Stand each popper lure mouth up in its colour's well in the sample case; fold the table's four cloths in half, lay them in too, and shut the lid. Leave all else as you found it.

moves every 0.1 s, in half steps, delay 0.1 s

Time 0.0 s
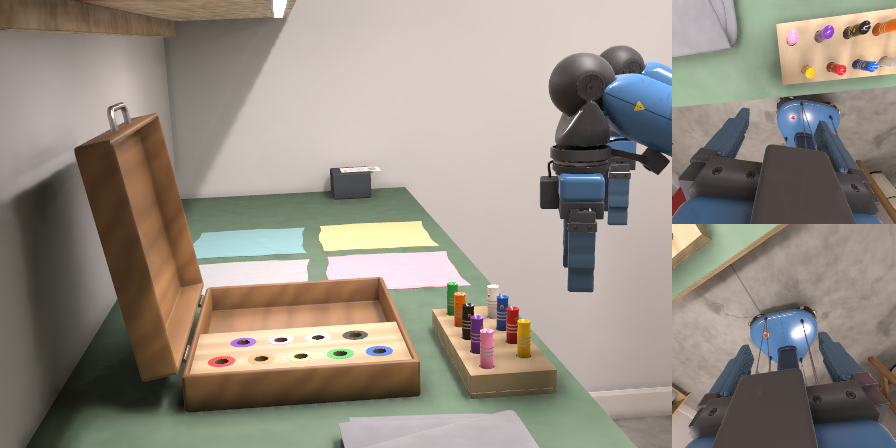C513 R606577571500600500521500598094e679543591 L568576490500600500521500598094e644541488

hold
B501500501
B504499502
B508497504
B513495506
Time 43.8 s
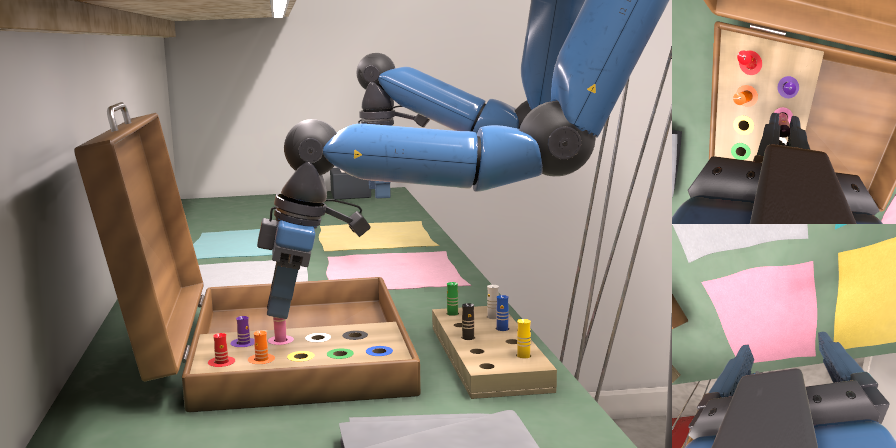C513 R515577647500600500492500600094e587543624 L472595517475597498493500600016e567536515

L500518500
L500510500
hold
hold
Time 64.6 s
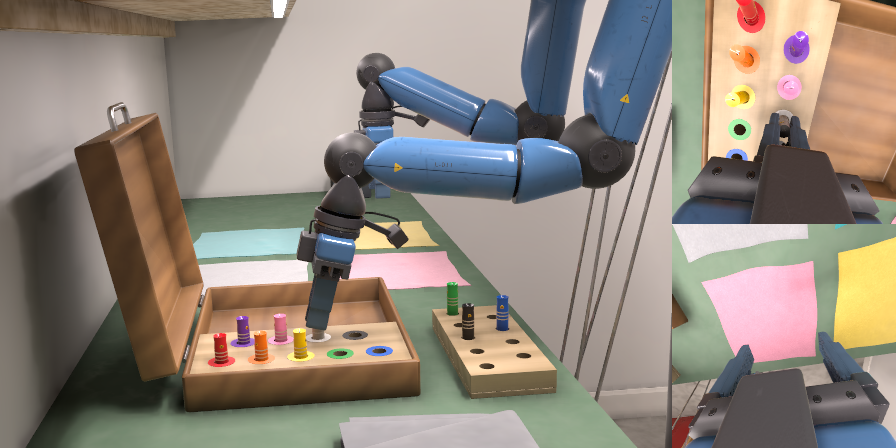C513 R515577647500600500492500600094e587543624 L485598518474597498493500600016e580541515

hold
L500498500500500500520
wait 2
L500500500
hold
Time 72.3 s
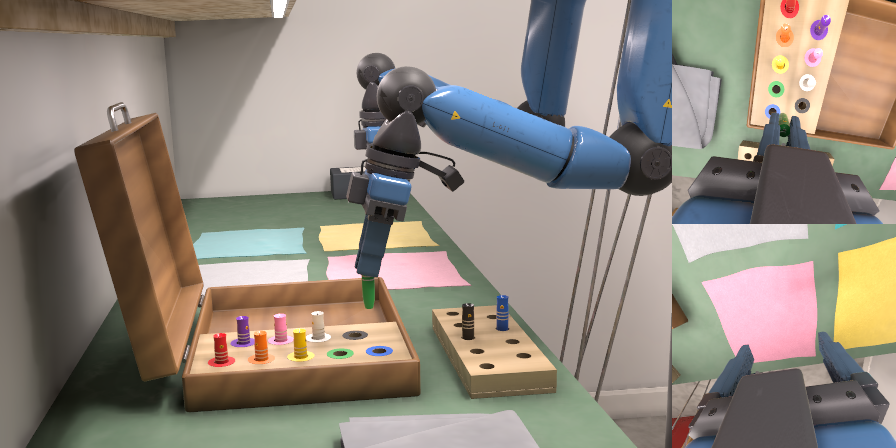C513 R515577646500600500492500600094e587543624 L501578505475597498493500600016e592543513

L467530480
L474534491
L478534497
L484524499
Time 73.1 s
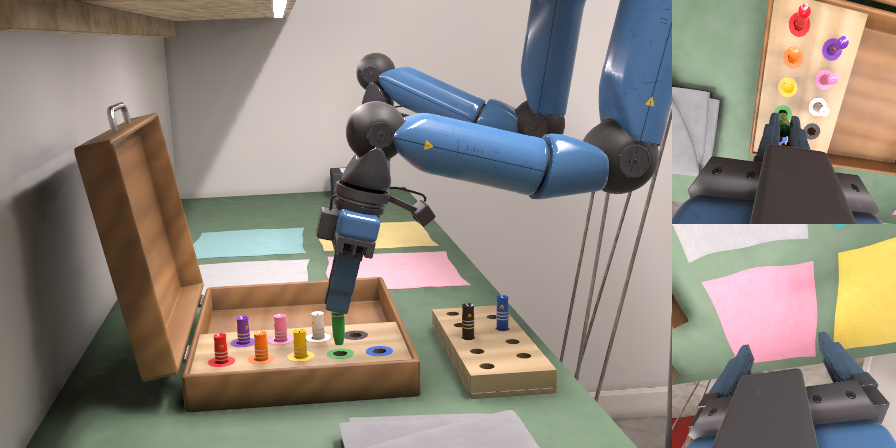C513 R515577647500600500492500600094e587543624 L493587502474597498493500600016e587542512

hold
L500504500
L500508500
L500516500
L500522502
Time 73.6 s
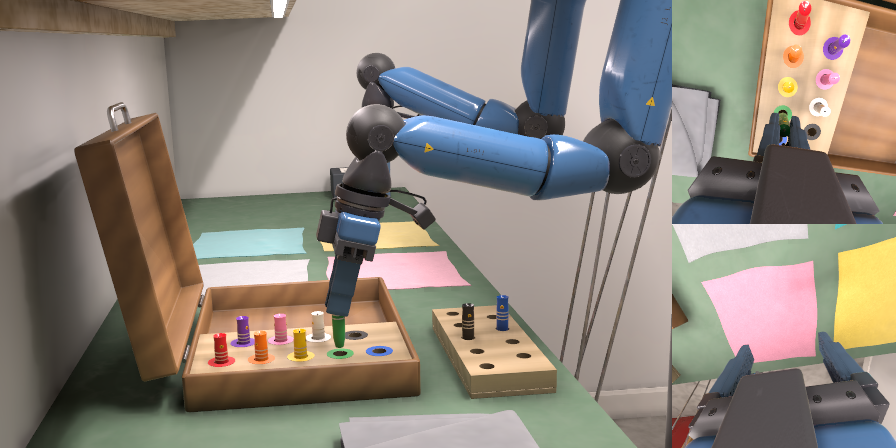C513 R515577647500600500492500600094e587543624 L493589502474597498493500600016e587542512

L500528502
L500530500
L500528500
L500524500
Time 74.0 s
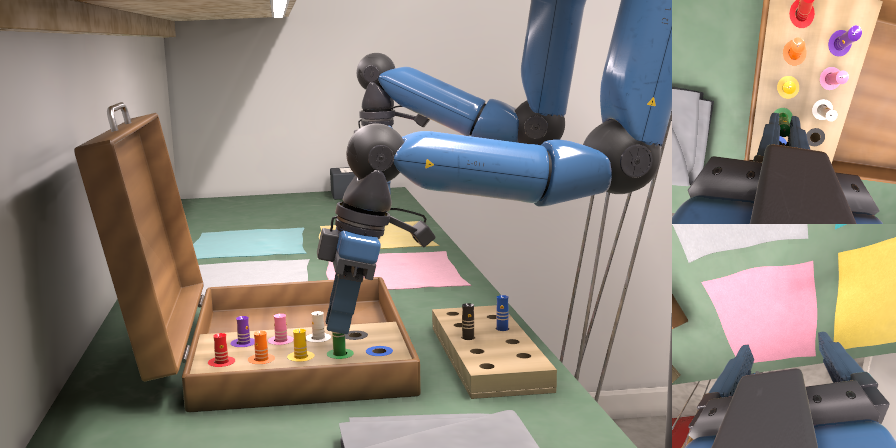C513 R515577647500600500492500600094e587543624 L493595502475597498493500600016e587542512

L500518500
L502510500
L500504500
hold
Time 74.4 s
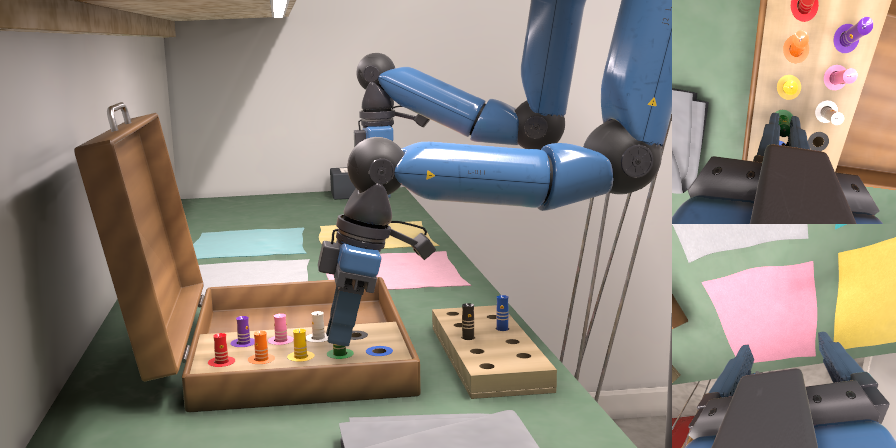C513 R515577647500600500492500600094e587543624 L493598502475597498493500600016e587542512

L500500500
hold
L500500500500500500520
hold
L500498500
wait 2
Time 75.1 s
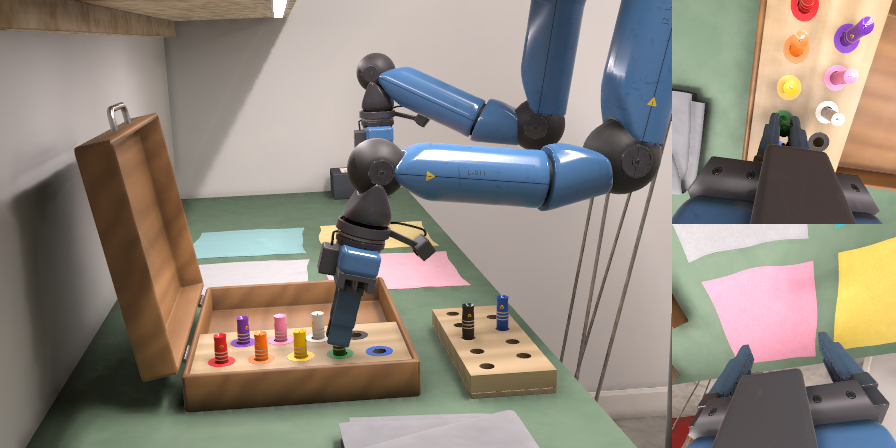C513 R515577647500600500492500600094e587543624 L493598502474597498493500600026e587542512

hold
hold
hold
L500494500
L500484500
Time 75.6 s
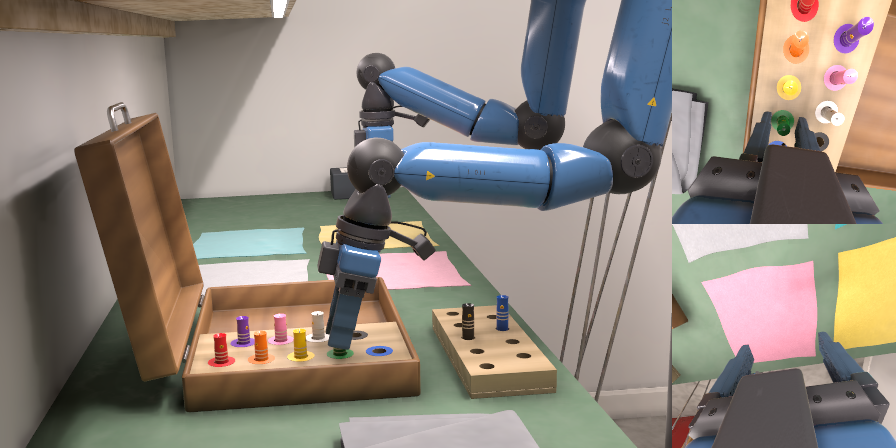C513 R515577647500600500492500600094e587543624 L493598502475597498493500600036e587542512

L500470500
L502460500
L510454500
L522452503
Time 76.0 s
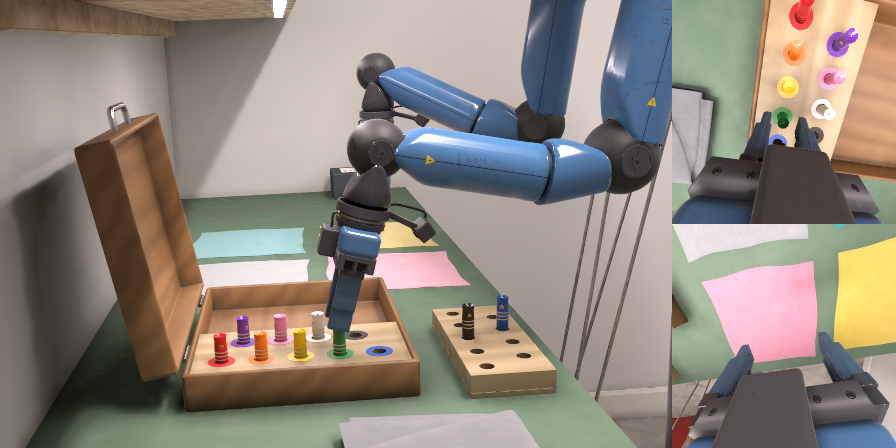C513 R515577647500600500492500600094e587543624 L494590502474597498493500600036e588542512

L542460510
L559472521
L573484532
L582494540
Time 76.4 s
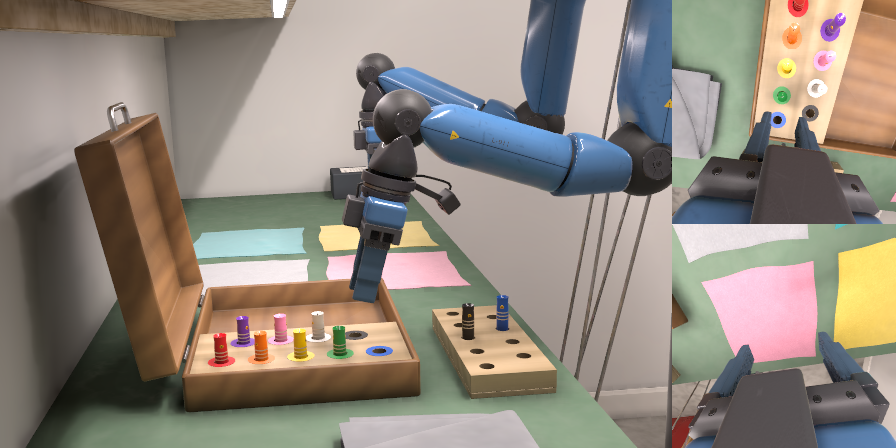C513 R515577646500600500492500600094e587543624 L506583506474597498493500600036e599544513

L584498544
L584500546
L584502546
L584502548
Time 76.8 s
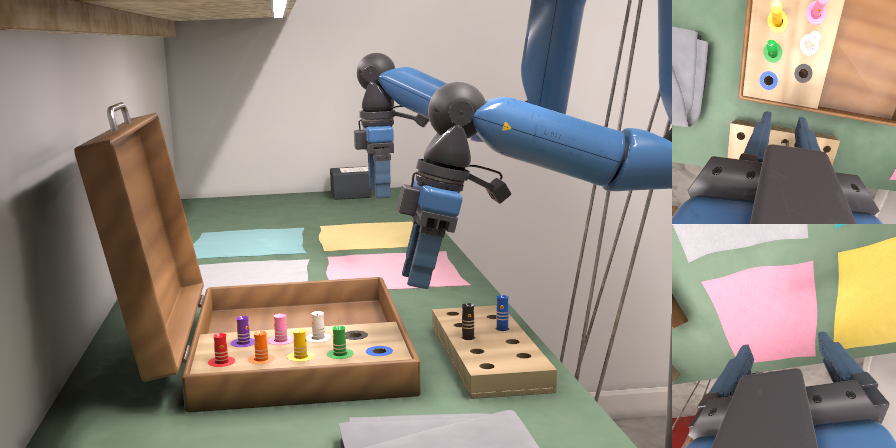C513 R515577647500600500492500600094e587543624 L525583516474597497492501600036e618543513

L584502546
L582502544
L576510538
L567520529
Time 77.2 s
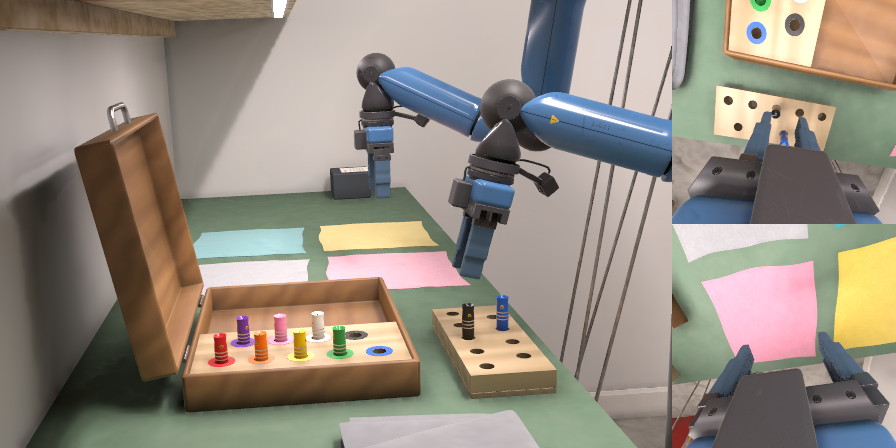C513 R515577647500600500492500600094e587543624 L543584525474597497492501600036e634538505

L551530516
L536538508
L520542503
L510540500
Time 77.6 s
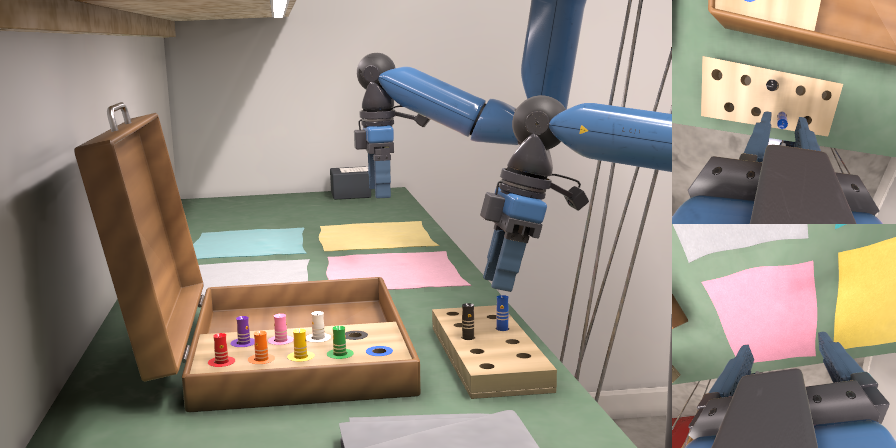C513 R515577646500600500492500600094e587543624 L551592527474597498492501600036e640535499

L504536502
L500532502
L498524500
L500514500
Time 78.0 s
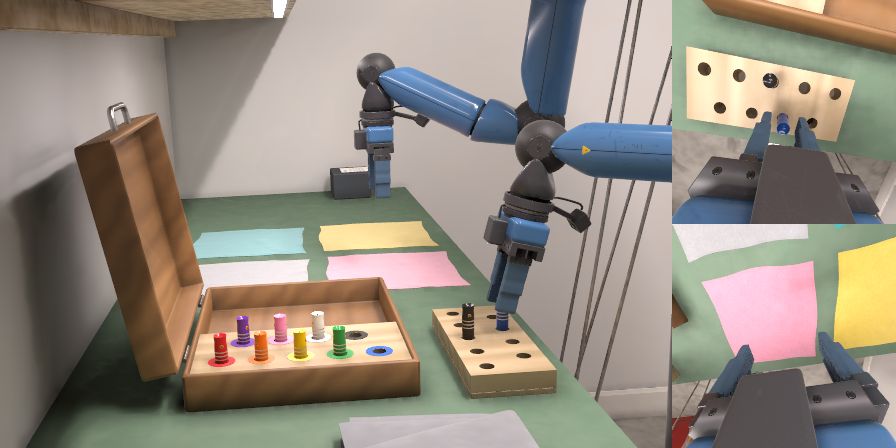C513 R515577647500600500492500600094e587543624 L551599528475597498492500600036e640535499

hold
hold
L500500500500500500496
hold
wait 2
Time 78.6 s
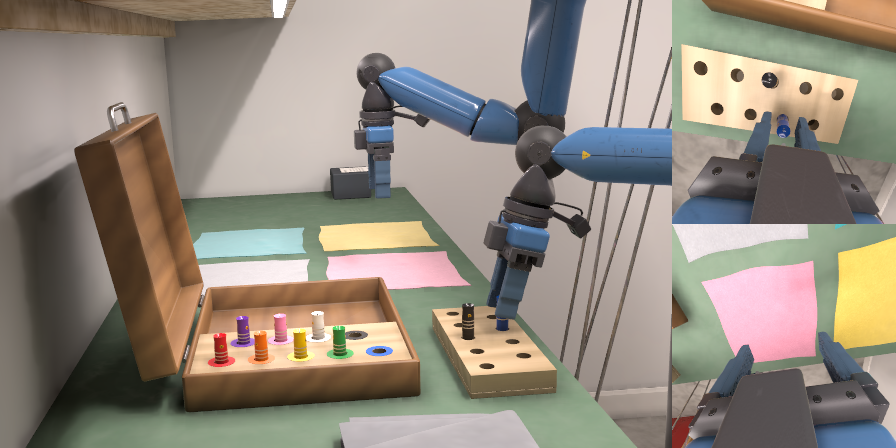C513 R515577647500600500492500600094e587543624 L551599528474597498492500600032e640535499

L500500500500500500496
hold
L500498500500500500496
hold
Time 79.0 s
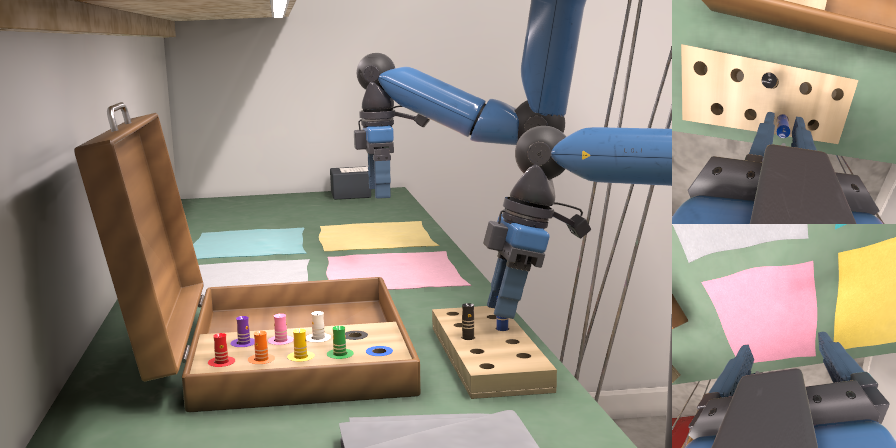C513 R515577647500600500492500600094e587543624 L551600528474597498492500600024e640535499

L500500500500500500496
hold
L500500500500500500496
hold
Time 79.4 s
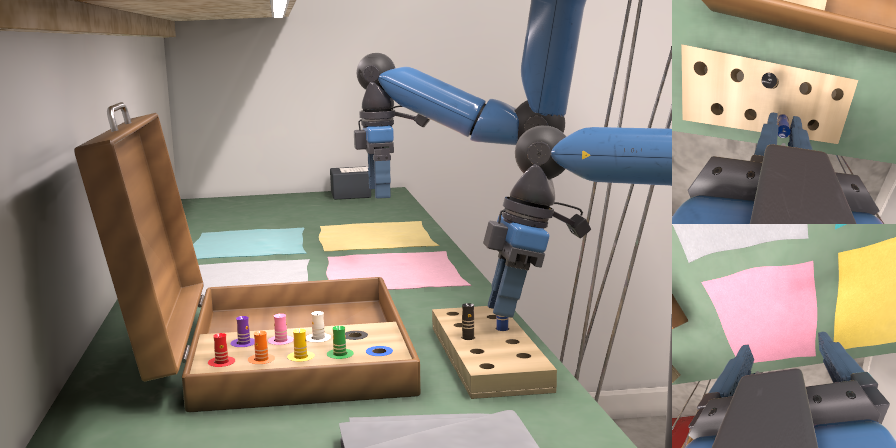C513 R515577647500600500492500600094e587543624 L551599528474597498492500600016e640535499

L500500500500500500496
hold
L500500500500500500496
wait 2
L500492500
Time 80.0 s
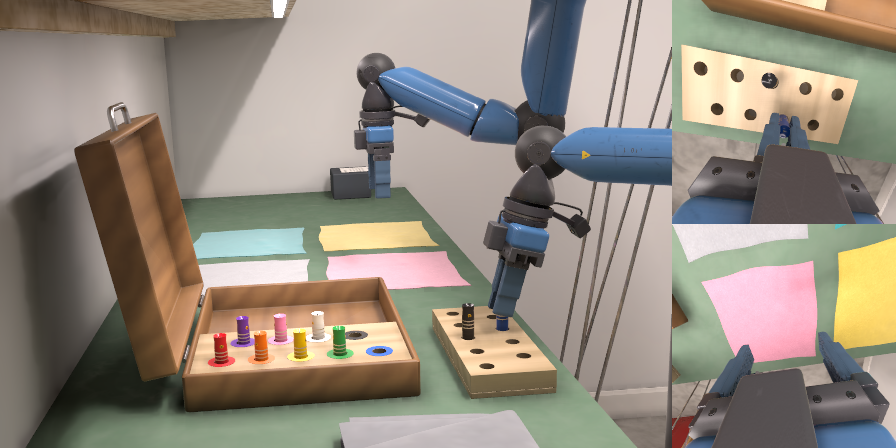C513 R515577647500600500492500600094e587543624 L551599528475597498492500600016e640535499

L500482500
L502470500
L500458500
L498446500
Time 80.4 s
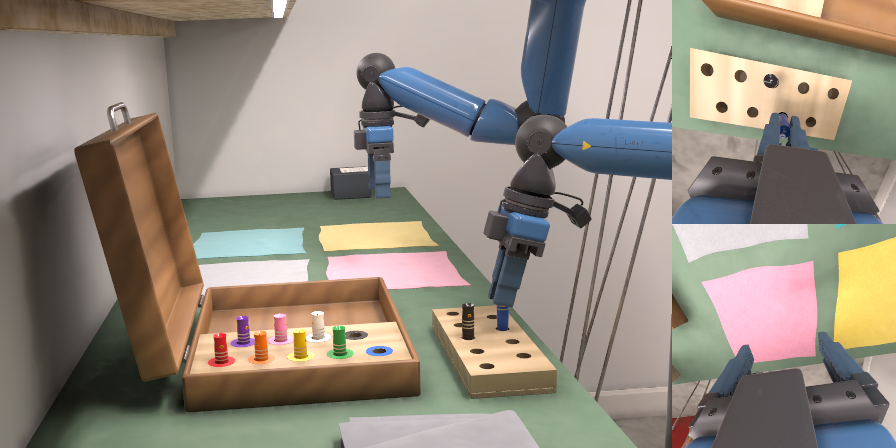C513 R515577647500600500492500600094e587543624 L551593528474597498493500600016e641535499

L494442498
L484440495
L474442491
L461456480500500500500
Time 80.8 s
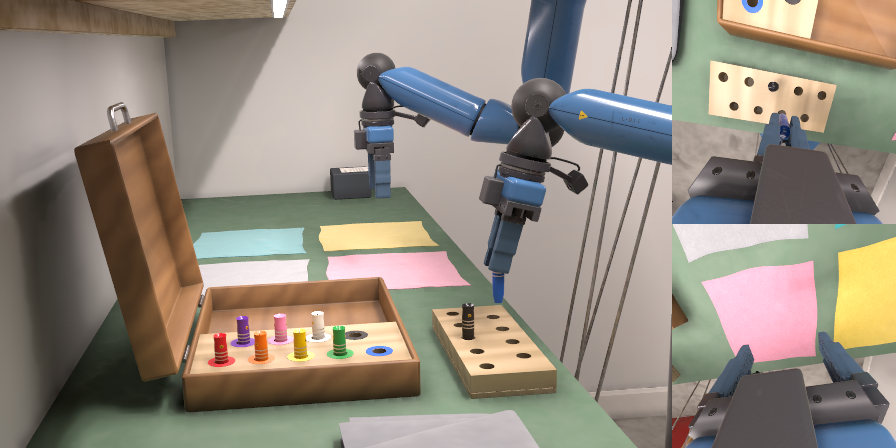C513 R515577647500600500492500600094e587543624 L548580527474597498493500600016e638537502

L444472465
L428486454
L421496446
L419500444
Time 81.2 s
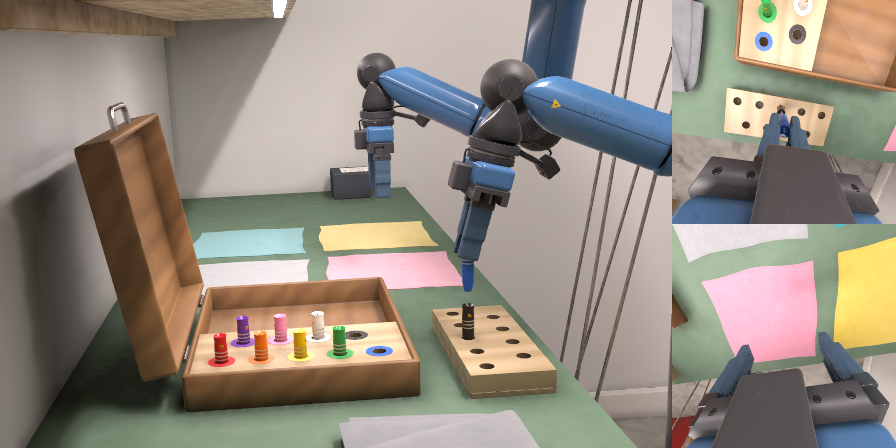C513 R515577647500600500492500600094e587543624 L533576518474597499493500600016e625541512

L419500444
L420502448
L426506452
L440518465
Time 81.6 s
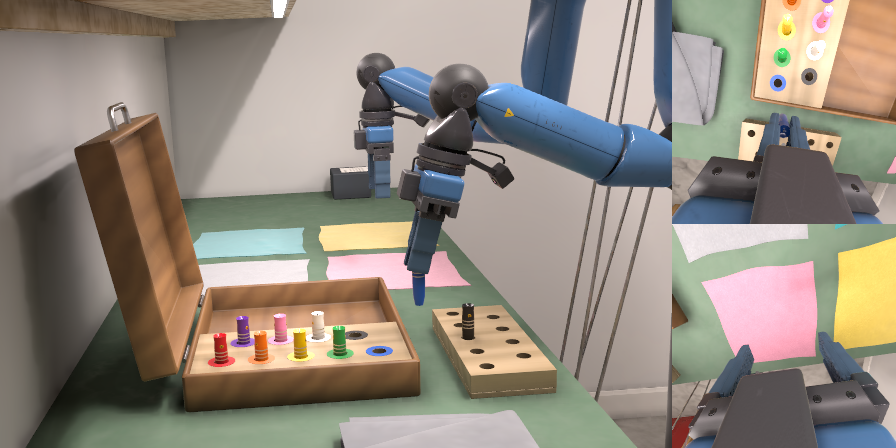C513 R515577647500600500492500600094e587543624 L516577506475597498493500600016e607544514

L453528478
L467534488
L476536497
L484528499
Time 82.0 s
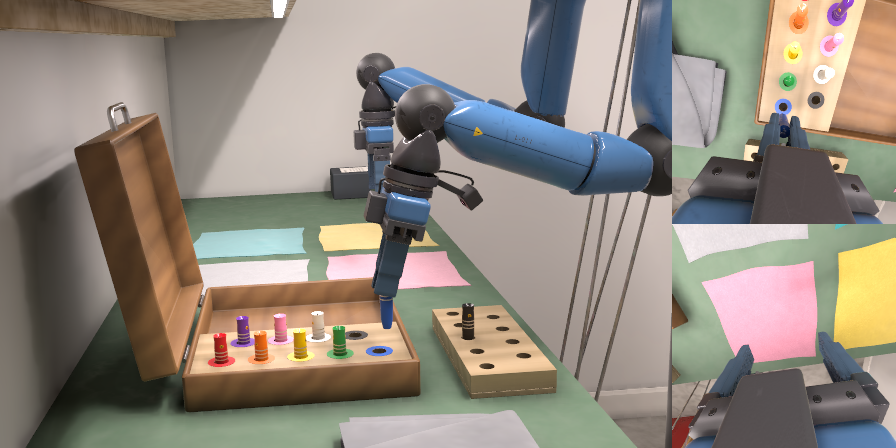C513 R515577646500600500492500600094e587543624 L507584503475597498493500600016e600544513

L490518500
L496508500
hold
hold
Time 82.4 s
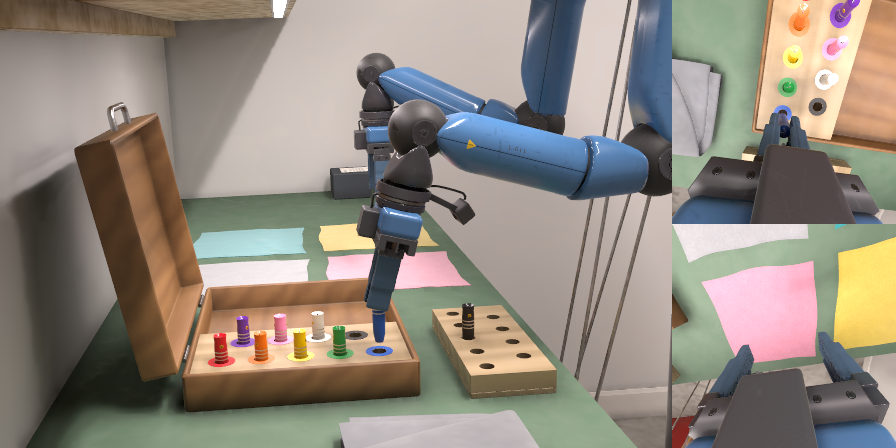C513 R515577647500600500492500600094e587543624 L506587503474597498493500600016e599544513

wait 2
L500504502
L500508502
L500516500
L500522500
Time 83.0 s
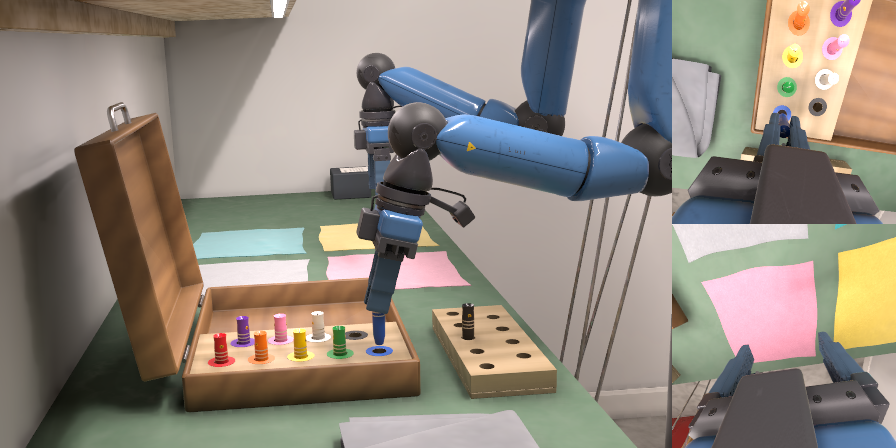C513 R515577647500600500492500600094e587543624 L506589503474597498493500600016e600544513

L500528500
L502530500
L502528500
L500526500
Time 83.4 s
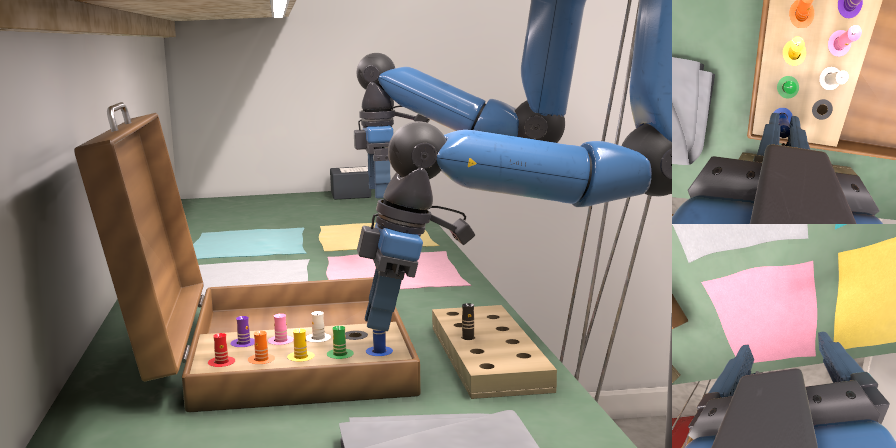C513 R515577647500600500492500600094e587543624 L506595503474597498493500600016e600544513

L500518500
L500510500
hold
hold
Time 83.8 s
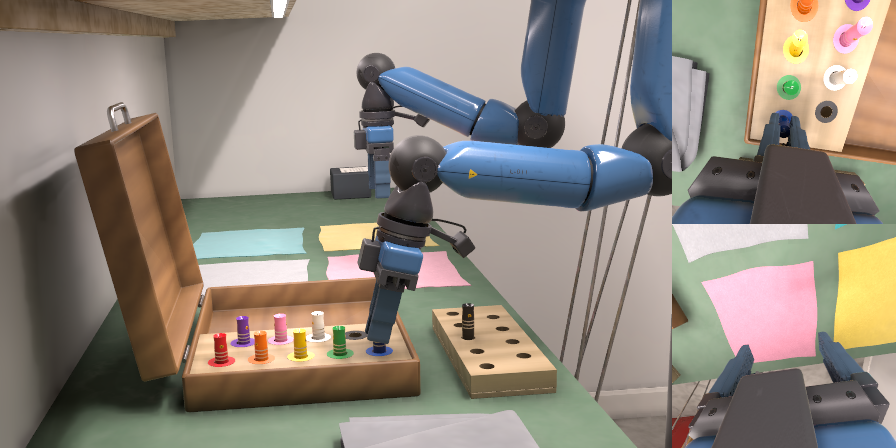C513 R515577647500600500492500600094e587543624 L506598503474597498493500600016e601544513

hold
L500500500500500500520
hold
hold
hold
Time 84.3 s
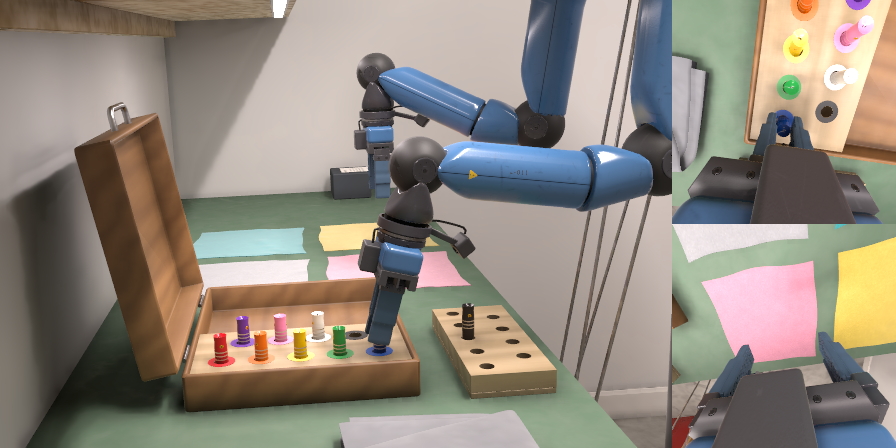C513 R515577647500600500492500600094e587543624 L506598503474597498493500600036e601544513

hold
hold
hold
hold
L500494500
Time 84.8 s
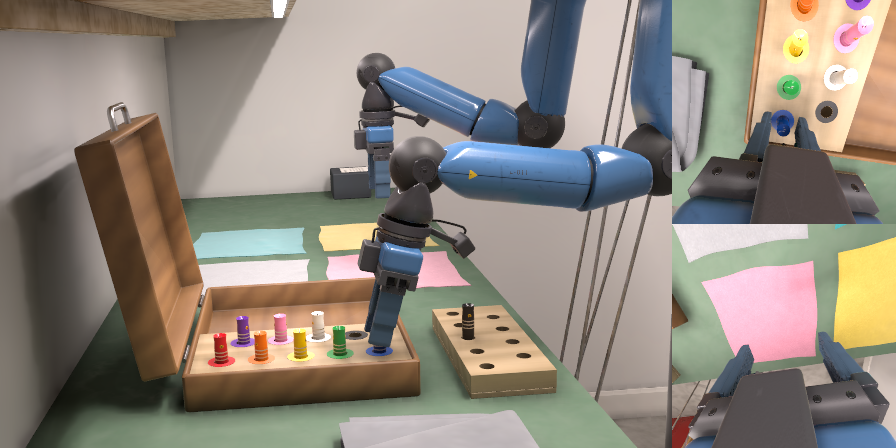C513 R515577647500600500492500600094e587543624 L506598503474597498493500600036e601544513

L500486500
L500472500
L502462500
L508456500
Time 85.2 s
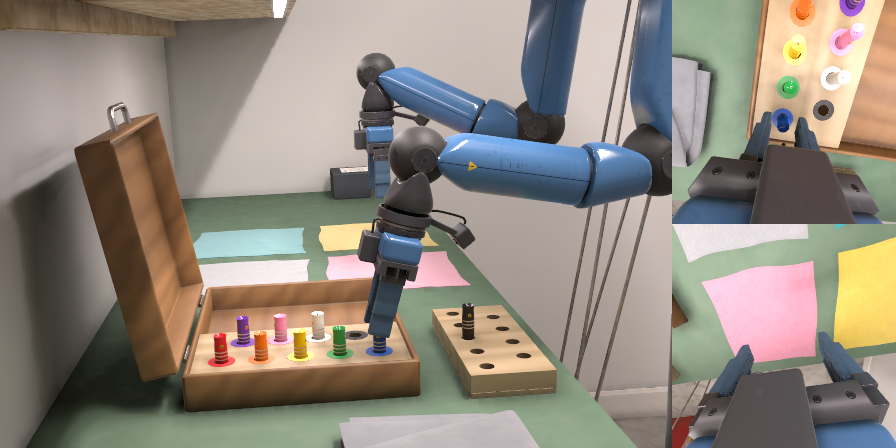C513 R515577647500600500492500600094e587543624 L506593503474597498493500600036e600544513

L516454503
L532460510
L547468518
L560480533
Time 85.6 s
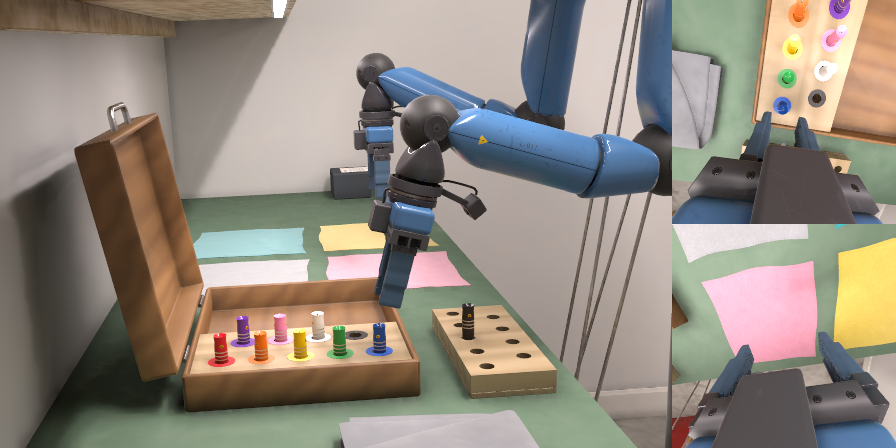C513 R515577646500600500492500600094e587543624 L513584505474597498492500600036e606544514

L568490545
L570498551
L568504551
L562514541
